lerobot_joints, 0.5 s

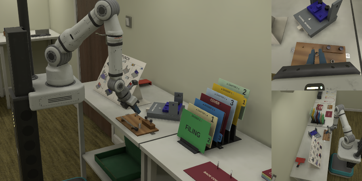R joints 53 46 134 115 37 -1, 404 -254 77, 59 12 -80, 23 -97 2, 13. Torso joints 602. Base. Camera -389 -1879 850, 41 85 -34, 90 -43 0
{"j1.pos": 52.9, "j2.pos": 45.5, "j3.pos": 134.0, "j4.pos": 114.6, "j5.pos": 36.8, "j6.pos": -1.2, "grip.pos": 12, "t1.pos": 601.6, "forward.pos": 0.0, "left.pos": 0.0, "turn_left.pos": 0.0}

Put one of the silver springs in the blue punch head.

{"j1.pos": 38.6, "j2.pos": 43.4, "j3.pos": 125.2, "j4.pos": 123.6, "j5.pos": 30.1, "j6.pos": 12.5, "grip.pos": 9, "t1.pos": 601.6, "forward.pos": 0.1, "left.pos": 0.0, "turn_left.pos": 0.0}
